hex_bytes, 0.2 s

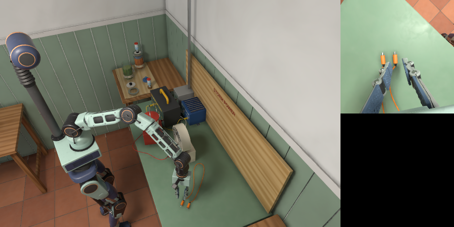R -4 1273 665, -4 99 -16, -97 -1 23, 29. Base. Camera 2149, -4 69 73, 100 5 0

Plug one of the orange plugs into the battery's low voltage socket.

8337D98147FB81588BC94800800800
